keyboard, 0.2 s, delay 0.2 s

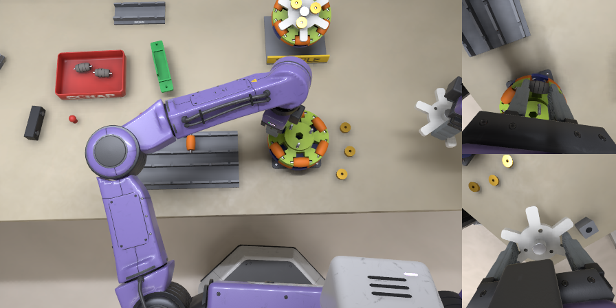R 456 796 321, 0 100 0, 46 0 89, 82. L 107 884 338, 0 100 0, 46 0 89, 35. Base. Camera 963, 0 96 29, 100 0 0

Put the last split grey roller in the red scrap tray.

R> x7 L> a15 r25 w7 e2 j1 x8
